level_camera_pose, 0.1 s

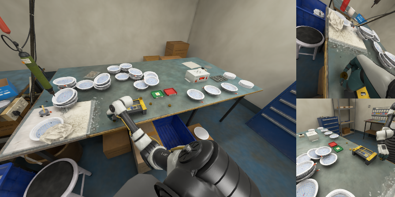R -219 610 443, 0 100 0, -96 0 26, 11, tips 15 28 124, 15 63 125, 7 45 63, -10 42 56, -22 42 51. Base. Head -45 38. Camera 643, 3 66 75, 100 -5 0
R445653361500600500404500526011t500500500i500500500m500500500r500500500l500500500 B500500500 E500500

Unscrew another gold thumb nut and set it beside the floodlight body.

R445656361500600500404500526000t501514496i503485495r500499501
